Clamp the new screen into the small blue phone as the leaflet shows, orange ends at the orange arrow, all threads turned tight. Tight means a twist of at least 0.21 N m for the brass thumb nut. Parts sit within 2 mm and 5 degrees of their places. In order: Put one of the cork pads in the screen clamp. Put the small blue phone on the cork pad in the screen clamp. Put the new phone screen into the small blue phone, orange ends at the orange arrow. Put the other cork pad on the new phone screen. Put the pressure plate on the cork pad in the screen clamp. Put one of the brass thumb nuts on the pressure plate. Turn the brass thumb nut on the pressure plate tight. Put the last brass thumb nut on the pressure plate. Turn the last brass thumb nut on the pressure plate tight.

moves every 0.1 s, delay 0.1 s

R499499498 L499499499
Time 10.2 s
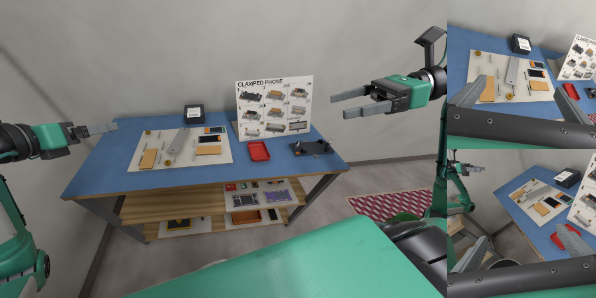C546 R576548334413545521532518593110e648599275 L419563328529546584595473482110e375620254 E484546

R499497498 L499497499
R500492499e500493500 L500493498e500494500
R500486499e500486500 L500486498e501487499
R499480498e500480500 L500480498e501481499
R499475498e501475501 L499475498e499477502
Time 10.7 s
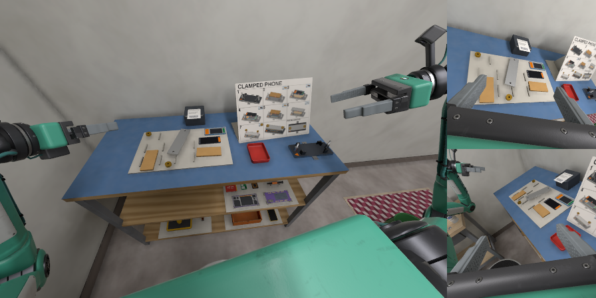C546 R576548334413545521532518593110e648600275 L419562328529546584595473482110e375621254 E484546

R499472499e502473502 L499473499e499475504
R499473499e502474501 L499474499e499475503
R500476498e501477500 L500476499e500478501
R500478498e500478500 L500478498e500479500
R499478498e500479500 L500478498e500480500
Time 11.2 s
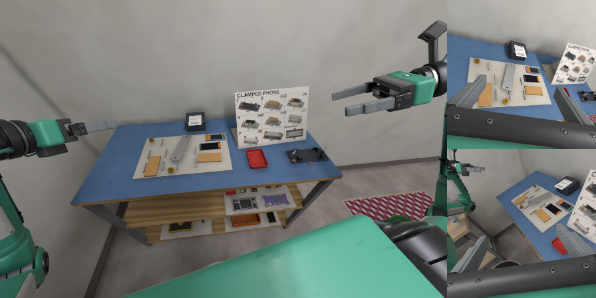C546 R576546334413545521532518593110e649599276 L419561328529546584595473482110e374619255 E484546

R499478499e500478500 L499478499e500479500
R499478499e500478500 L499478499e501479499
R500478498e500478500 L499478498e501479499
R500477498e500478500 L499478498e501479499
R499476498e501477500 L499477498e500478500
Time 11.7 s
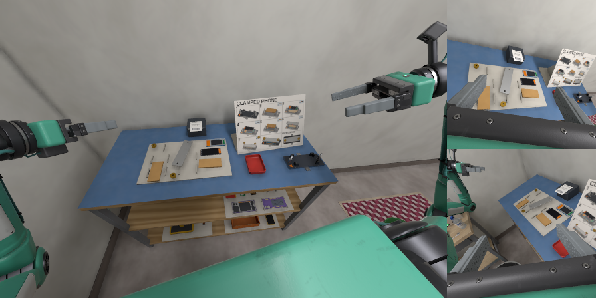C546 R576547334413545521532518593110e649599276 L419561328529546584595473482110e374620255 E484546

R499477498e500477500 L499478499e500479500
R499481498e500480499 L500480499e501481498
R499486499e498485498 L500485499e503485495
R499492499 L500492498
L499498498
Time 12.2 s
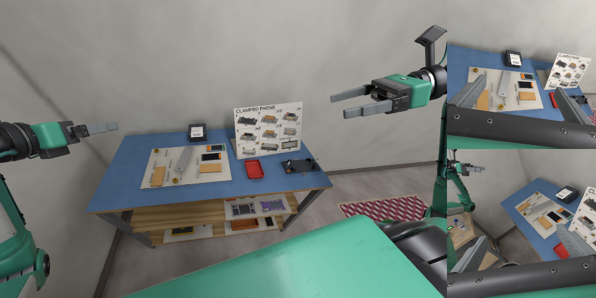C546 R576549334413545521532518593110e648600275 L419563328529546584595473482110e375620254 E484546

hold
hold
R500498498
hold
B502497496
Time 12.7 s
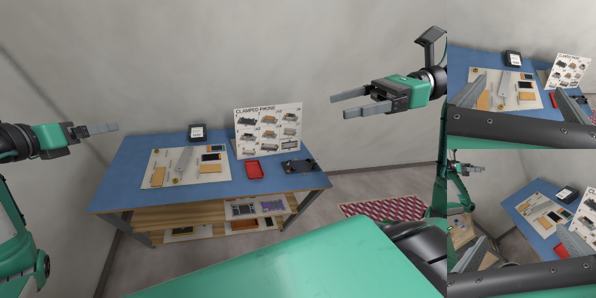C546 R576548334413545521532518593110e648599275 L419563328529546584595473482110e375620254 E484546

B507488485
B513477472
B518467459
B523458447
B527450438
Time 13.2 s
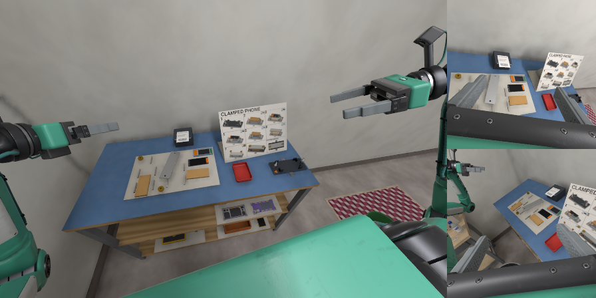C546 R576548335413545521532518593110e646599277 L420563329529546584595473482110e374620250 E484546

B529444432
B530441427
B530440425
R501499497 B530442427
B528445432
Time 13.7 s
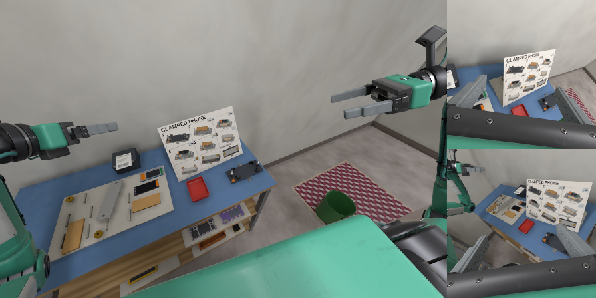C546 R576548334413545521532518593110e644599276 L419563328529547584595473482110e371620247 E484546

B526451439
B522459449
B518469460
B512479473
B506490487
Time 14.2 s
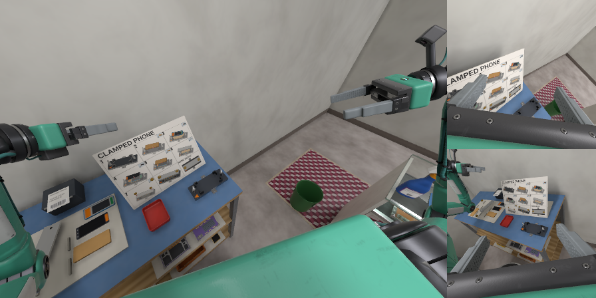C546 R575548333413545521532518593110e645599275 L419562328529547584595473482110e372620250 E484546

hold
hold
hold
hold
hold
